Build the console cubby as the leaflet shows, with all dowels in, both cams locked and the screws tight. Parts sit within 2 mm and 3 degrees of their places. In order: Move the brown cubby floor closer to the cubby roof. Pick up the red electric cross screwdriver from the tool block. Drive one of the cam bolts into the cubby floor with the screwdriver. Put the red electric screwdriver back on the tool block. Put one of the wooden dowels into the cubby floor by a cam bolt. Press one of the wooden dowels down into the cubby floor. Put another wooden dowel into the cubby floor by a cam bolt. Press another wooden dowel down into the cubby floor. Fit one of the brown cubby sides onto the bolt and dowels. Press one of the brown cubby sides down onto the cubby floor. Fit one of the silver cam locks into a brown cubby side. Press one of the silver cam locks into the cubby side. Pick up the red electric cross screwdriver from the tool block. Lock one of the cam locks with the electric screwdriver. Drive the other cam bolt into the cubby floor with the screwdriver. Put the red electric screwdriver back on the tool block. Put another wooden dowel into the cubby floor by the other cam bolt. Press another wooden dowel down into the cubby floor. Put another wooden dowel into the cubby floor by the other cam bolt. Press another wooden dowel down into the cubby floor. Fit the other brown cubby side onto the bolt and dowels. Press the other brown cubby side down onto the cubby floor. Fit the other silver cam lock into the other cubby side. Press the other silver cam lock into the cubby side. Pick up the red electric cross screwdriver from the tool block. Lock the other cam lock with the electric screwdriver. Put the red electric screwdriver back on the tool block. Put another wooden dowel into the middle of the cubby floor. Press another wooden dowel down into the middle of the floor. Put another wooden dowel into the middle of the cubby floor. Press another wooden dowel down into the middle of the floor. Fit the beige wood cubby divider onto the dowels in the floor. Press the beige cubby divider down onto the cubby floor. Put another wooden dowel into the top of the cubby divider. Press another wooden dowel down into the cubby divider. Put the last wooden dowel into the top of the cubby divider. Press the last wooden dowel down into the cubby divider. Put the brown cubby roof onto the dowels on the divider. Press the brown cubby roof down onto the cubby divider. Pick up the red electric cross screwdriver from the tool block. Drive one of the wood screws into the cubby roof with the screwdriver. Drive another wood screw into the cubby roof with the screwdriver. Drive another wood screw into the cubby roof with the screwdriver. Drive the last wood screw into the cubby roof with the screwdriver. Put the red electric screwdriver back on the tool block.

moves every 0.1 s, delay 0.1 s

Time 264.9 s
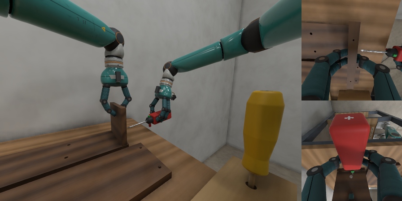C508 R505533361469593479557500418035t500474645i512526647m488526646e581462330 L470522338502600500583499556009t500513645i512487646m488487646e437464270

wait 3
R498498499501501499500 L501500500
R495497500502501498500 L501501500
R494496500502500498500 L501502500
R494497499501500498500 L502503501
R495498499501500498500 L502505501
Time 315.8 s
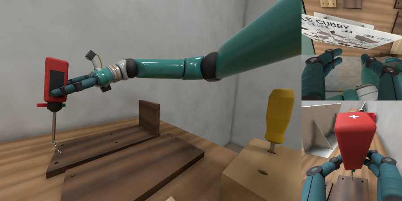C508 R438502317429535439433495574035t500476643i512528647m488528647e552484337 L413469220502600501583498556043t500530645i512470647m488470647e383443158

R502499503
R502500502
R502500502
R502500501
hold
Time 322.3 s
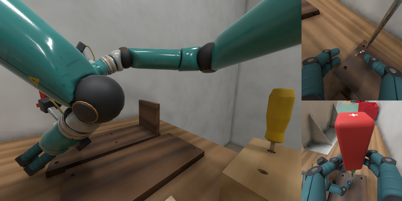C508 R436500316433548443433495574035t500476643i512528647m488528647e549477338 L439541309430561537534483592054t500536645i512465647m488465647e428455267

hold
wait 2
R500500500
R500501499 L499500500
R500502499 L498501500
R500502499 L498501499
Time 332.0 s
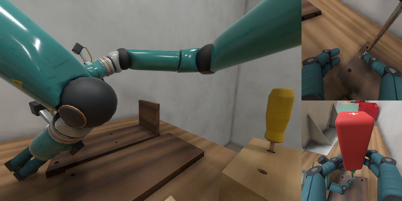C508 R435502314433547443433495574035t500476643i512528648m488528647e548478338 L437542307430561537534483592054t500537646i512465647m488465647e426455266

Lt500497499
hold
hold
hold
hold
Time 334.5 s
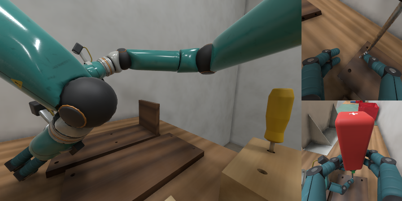C508 R435502314433547443433494574035t500476643i512528648m488528647e548478338 L437542307430561537534483592054t500536646i512465647m488465647e426455266

hold
Lt500497500
hold
hold
hold
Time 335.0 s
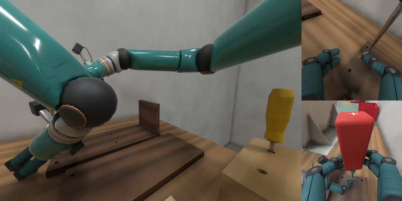C508 R435502314433547443433494574035t500476643i512528648m488528647e548478338 L437542307430561537534483592054t500536646i512465647m488465647e426455266

hold
hold
hold
Lt500498499
hold
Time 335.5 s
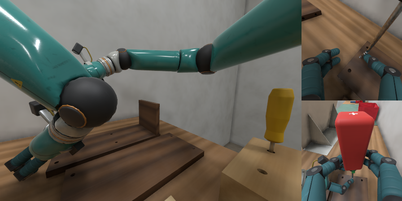C508 R435502314433547443433494574035t500476643i512528648m488528647e548478338 L437542307430561537534483592054t500536646i512465647m488465647e426455266

hold
hold
hold
hold
hold
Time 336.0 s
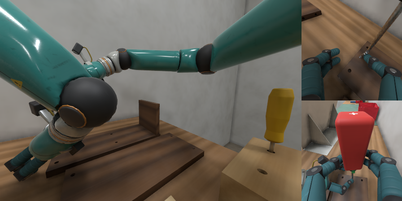C508 R435502314433547443433495574035t500476643i512528648m488528647e548478338 L437542307430561537534483592054t500536645i512465647m488465647e426455266

hold
hold
Lt500497500
hold
hold
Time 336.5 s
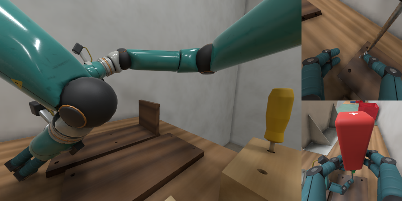C508 R435502314433547443433495574035t500476643i512528648m488528647e548478338 L437542307430561537534483592054t500536645i512465647m488465647e426455266

hold
Lt500498500
hold
hold
hold
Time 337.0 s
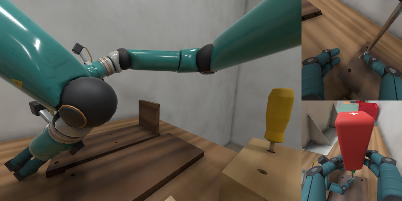C508 R435502314433547443433494574035t500476643i512528648m488528647e548478338 L437542307430561537534483592054t500536645i512465647m488465647e426455266

hold
hold
hold
hold
hold
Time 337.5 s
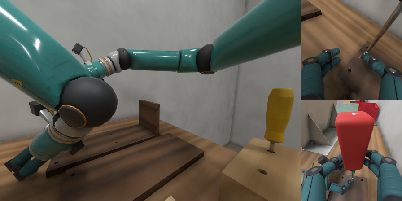C508 R435502314433547443433494574035t500476643i512528648m488528647e548478338 L437542307430561537534483592054t500536645i512465647m488465647e426455266

hold
hold
hold
hold
hold
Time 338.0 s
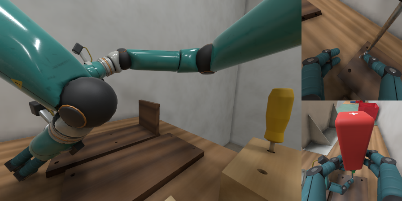C508 R435502314433547443433494574035t500476643i512528648m488528647e548478338 L437542307430561537534483592054t500536645i512465647m488465647e426455266

hold
hold
hold
hold
R501505501 L499500500
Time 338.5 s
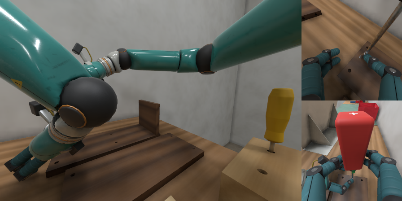C508 R435502314433547443433494574035t500476643i512528648m488528647e548478338 L437542307430561537534483592054t500536645i512465647m488465647e426455266

R502505501
R502505501
R502505501 L498500500t500497500
R502505501
hold
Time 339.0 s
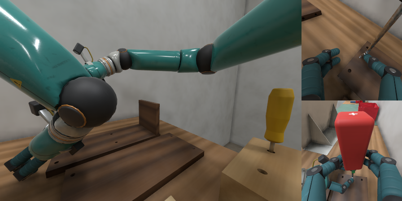C508 R435501315433547443433494574035t500476643i512528647m488528647e548478338 L437542307430561537534483592054t500537646i512465647m488465647e426455266

Lt500497500
hold
hold
hold
hold
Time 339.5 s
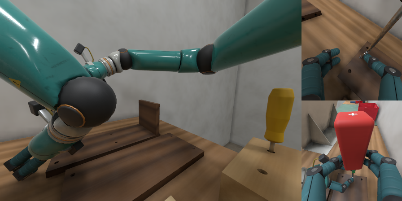C508 R435501315433547443433494574035t500476643i512528647m488528647e548478338 L437542307430561537534483592055t500537646i512465647m488465647e426455266

hold
hold
Lt500496500
hold
hold
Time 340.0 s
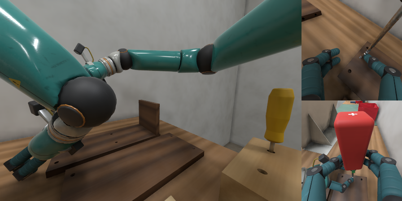C508 R435501315433547443433494574035t500476643i512528647m488528647e548478338 L437542307430561537534483592054t500537646i512465647m488465647e426455266

hold
Lt500497499
hold
hold
hold
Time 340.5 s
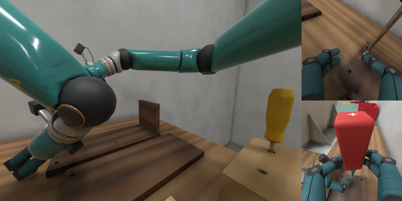C508 R435501315432547443433494574035t500476643i512528647m488528647e548478338 L437542307430561537534483592054t500536646i512465647m488465647e426455266

hold
hold
hold
hold
hold
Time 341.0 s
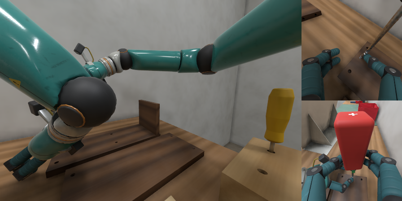C508 R435501315433547443433494574035t500476643i512528647m488528647e548478338 L437542307430561537534483592054t500536645i512465647m488465647e426455266

hold
R501504500
R501503500
R501501500
R500499500
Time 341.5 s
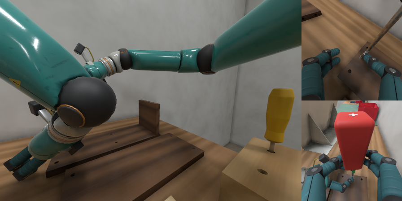C508 R436502315433547443433494574035t500476643i512528647m488528647e548478338 L437542307430561537534483592054t500536645i512465647m488465647e426455266

Ri500470490m500467486
hold
Lt500499500
hold
hold
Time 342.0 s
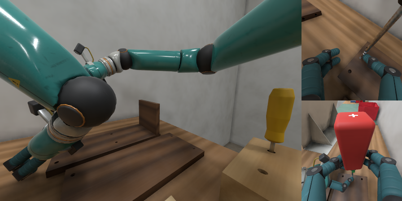C508 R436502315433547443433495574035t500476643i512528647m488528647e548478337 L437542307430561537534483592052t500535645i512465647m488465647e426455266

Lt500500501
R500500500
R500502500 Lt500501500
R501503500
R501504500
